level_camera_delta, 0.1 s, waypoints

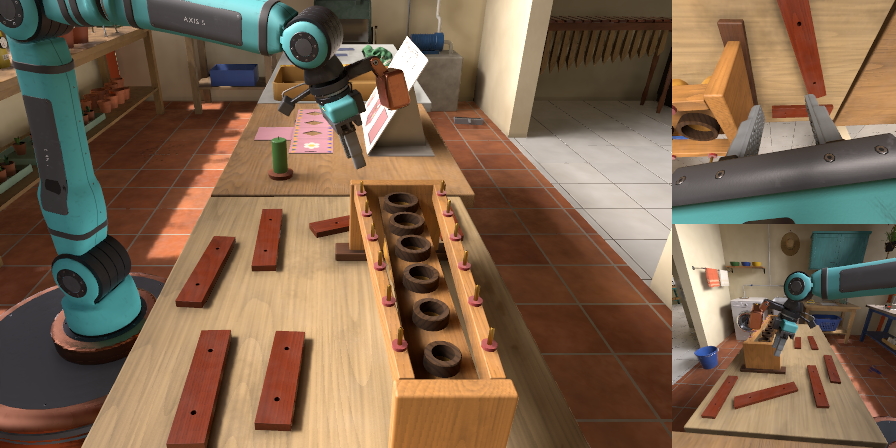R 35 331 865, 32 94 7, -25 1 97, 48. Camera 506, 0 48 88, 100 0 0

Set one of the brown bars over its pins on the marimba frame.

R510580550501492501500
